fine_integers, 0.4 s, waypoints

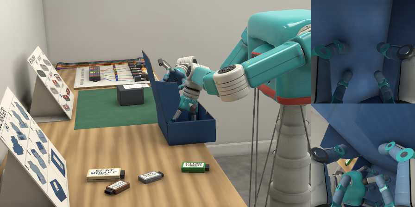R 483 -8 962, 50 83 -23, -16 -17 -97, 66, tips 0 -39 123, 40 0 124, 0 40 123, -40 0 123. L 456 63 824, 35 1 -94, 65 72 25, 59, tips 0 37 123, 36 0 123, 0 -35 123, -37 0 123. Base. Camera 713 1724 1372, -10 -96 -26, -99 12 -4
48327,-808,96169,-17377,5353,-3505,6552,0,-3932,12321,4035,0,12375,0,3961,12291,-3969,0,12326,45562,6318,82383,10497,26041,1980,5851,0,3679,12324,3579,0,12274,0,-3512,12286,-3662,0,12310,0,0,0

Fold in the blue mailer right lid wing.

42778,-4037,96532,-17529,4409,-2678,6605,0,-3994,12300,4454,0,12397,0,3997,12296,-3956,0,12274,45496,6357,81749,10481,26038,1978,6771,0,3701,12328,4122,0,12442,0,-4415,12383,-3693,0,12315,16,-1,0
